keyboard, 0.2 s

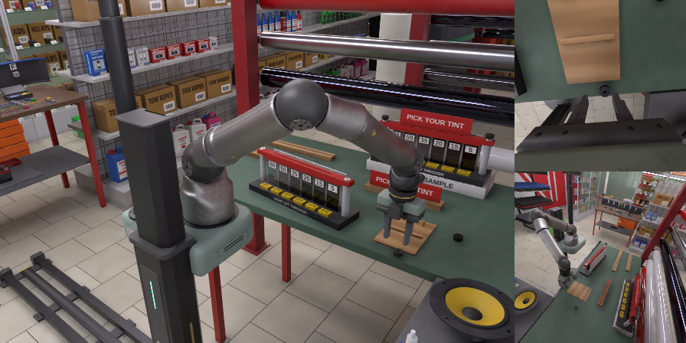R 348 658 946, -1 100 0, 77 1 -64, 44. Base. Camera 715, -2 43 90, 100 4 0

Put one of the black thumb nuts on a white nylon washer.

> d4 f6 s6
